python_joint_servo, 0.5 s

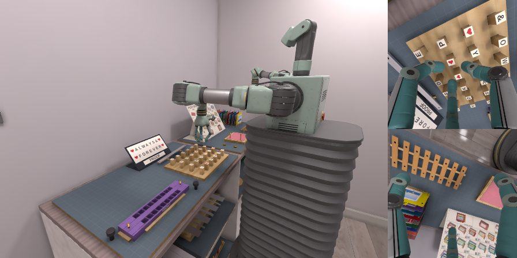R joints 112 65 -104 49 -130 124 30, 471 -643 279, 0 0 -100, 0 100 0, 142, tips 0 -82 147, 71 41 147, -71 41 147. L joints 94 20 -104 96 -115 93 -118, 496 60 127, 0 0 -100, -97 -25 0, 33, tips 0 26 146, 21 -12 146, -21 -12 146. Torso joints 383. Base. Camera -131 872 492, 62 -73 -28, -77 -64 -2
right.servo_j([1.948, 1.132, -1.813, 0.862, -2.276, 2.171, 0.529])
right.gripper.move(0.142)
right.move_thumb(0.000, -0.082, 0.147)
right.move_index(0.071, 0.041, 0.147)
right.move_middle(-0.071, 0.041, 0.147)
left.servo_j([1.639, 0.354, -1.807, 1.674, -2.010, 1.616, -2.058])
left.gripper.move(0.033)
left.move_thumb(0.000, 0.026, 0.146)
left.move_index(0.021, -0.012, 0.146)
left.move_middle(-0.021, -0.012, 0.146)
torso.move(0.383)
base.move(0.000, 0.000, 0.000)

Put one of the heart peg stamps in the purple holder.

left.servo_j([1.575, 0.360, -1.856, 1.646, -2.043, 1.533, -2.185])
left.gripper.move(0.037)
left.move_thumb(0.000, 0.027, 0.147)
left.move_index(0.023, -0.013, 0.146)
left.move_middle(-0.023, -0.014, 0.147)
